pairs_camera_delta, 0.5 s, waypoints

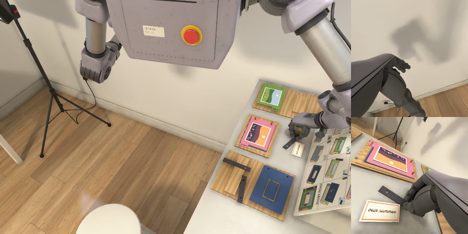R 493 79 1078, 5 68 73, -61 -56 57, 2, tips 15 37 124, 21 53 125, 5 56 125, -11 40 59, -27 37 54. L -198 -363 1356, 5 68 73, -28 71 -65, 96, tips 15 12 123, 26 -105 124, 5 -106 125, -16 -106 122, -40 -102 103. Base. Camera 1619, -5 -69 -73

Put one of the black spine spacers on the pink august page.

R: position x=-1 y=-17 z=-19 rotation rx=+0.0 ry=+0.0 rz=+0.0 grip=-2 thumb thumb_x=+1 thumb_y=+11 thumb_z=-4 index index_x=-1 index_y=-4 index_z=-2 middle middle_x=+0 middle_y=-5 middle_z=-3 ring ring_x=+0 ring_y=+1 ring_z=-2 little little_x=+0 little_y=+1 little_z=-2 | L: position x=+0 y=+0 z=+0 | base forward=+0 left=+0 turn_left=+0.0
